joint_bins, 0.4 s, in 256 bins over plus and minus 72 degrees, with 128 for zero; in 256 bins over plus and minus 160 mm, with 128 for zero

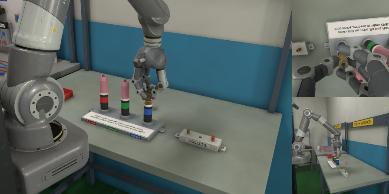R joints 3 13 5 117 -17 58 -108, 512 8 149, 0 0 -100, -8 100 0, 15, tips 0 -14 175, 30 4 173, 0 24 180, -30 2 173. Torso joints 716. Camera -243 -601 570, 70 58 -41, 65 -76 3

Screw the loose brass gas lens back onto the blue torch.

119 128 118 128 131 128 203 0 128 124 130 128 130 128 128 129 127 128 130 128 128
